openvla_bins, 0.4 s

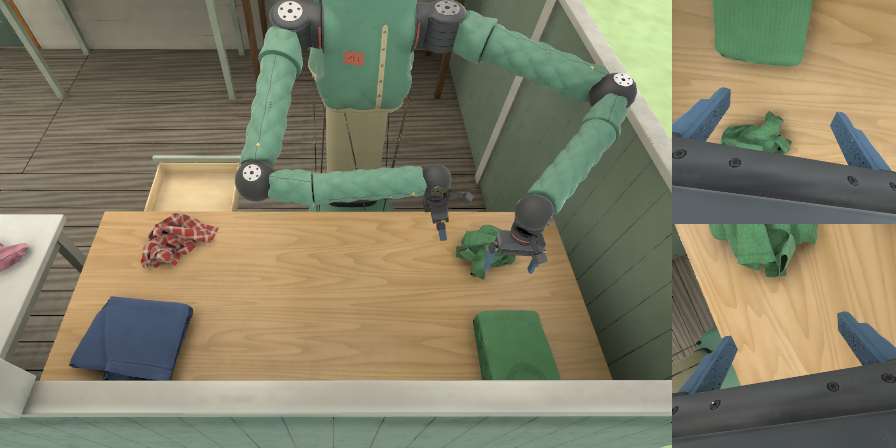R 335 -9 1345, 29 55 79, -8 83 -55, 110. L 481 119 1184, -1 71 70, -100 -7 5, 110. Base. Camera 2116, 1 -57 -82

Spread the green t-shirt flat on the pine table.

128 128 128 128 128 128 255 130 130 134 128 154 163 254 128 128 128
